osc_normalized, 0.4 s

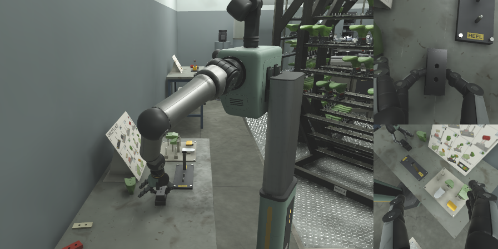R 497 -284 332, 13 61 -78, 98 -20 1, 126, tips 0 -75 145, 23 74 147, 0 74 147, -23 74 147. L 349 273 34, 25 -40 -88, -85 -53 1, 31, tips 0 26 144, 23 -95 136, 0 -23 146, -23 -95 136. Base. Camera -428 1234 773, 52 -79 -32, -84 -54 -1

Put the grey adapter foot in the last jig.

[0.000, 0.000, 0.000, 0.000, 0.000, 0.000, -1.00, 0.000, 0.000, 0.000, 0.000, 0.000, 0.000, 0.000, 0.000, 0.000, 0.000, 0.000, 0.000, -0.002, -0.005, 0.064, 0.000, 0.000, 0.000, 0.74, 0.000, 0.000, 0.000, 0.000, 0.049, 0.031, 0.000, 0.000, 0.000, 0.000, 0.049, 0.031, 0.000, 0.000, 0.000]
